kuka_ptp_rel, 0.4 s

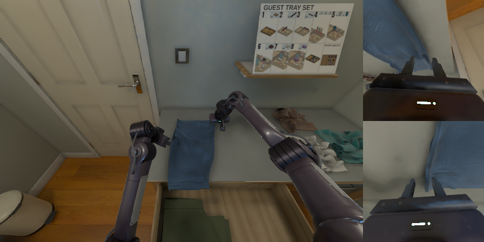R joints 65 24 -51 51 -71 -44 93, 701 -228 851, 36 -7 -93, -1 100 -8, 44. L joints 7 -9 -13 117 17 -97 -34, 522 89 910, 43 -25 -86, 50 86 0, 45. Torso joints 697. Base. Head 0 43. Camera 139 -1 1413, 73 0 -69, 0 -100 0

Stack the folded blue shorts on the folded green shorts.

R: PTP_REL {A1 -4.58, A2 8.37, A3 4.37, A4 15.19, A5 -4.74, A6 6.46, A7 -1.90}
